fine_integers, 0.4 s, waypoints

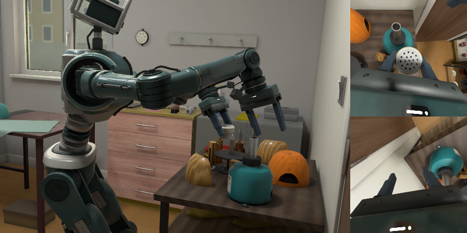R 584 -347 1078, 38 -11 -92, -67 65 -36, 70. L 492 -177 1031, 43 -34 -83, -63 -78 0, 59. Base. Camera 256 -1330 1284, 5 98 -18, 100 -4 5
58400,-34713,107787,-11451,25605,-3715,7022,49196,-17684,103055,26768,-9462,8124,5932,0,0,0

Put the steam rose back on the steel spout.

58290,-38711,108580,-10378,25099,-4587,7021,52269,-18174,105289,26775,-9340,8209,4935,-7,-13,-2
